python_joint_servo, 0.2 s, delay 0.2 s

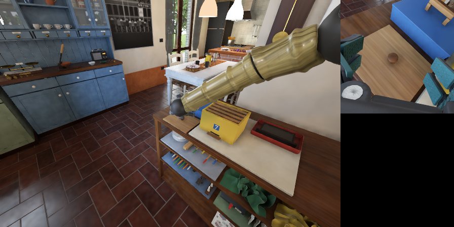R joints 131 -1 47 104 59 46 116, 803 196 99, 78 14 -61, 18 -98 0, 109. Torso joints 534. Base. Camera 134 31 542, 78 29 -55, 35 -94 0
arm.servo_j([2.285, -0.024, 0.822, 1.815, 1.033, 0.807, 2.018])
arm.gripper.move(0.109)
torso.move(0.534)
base.move(0.000, 0.000, 0.000)

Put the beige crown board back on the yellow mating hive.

arm.servo_j([2.222, -0.042, 0.801, 1.754, 0.995, 0.794, 2.020])
arm.gripper.move(0.052)
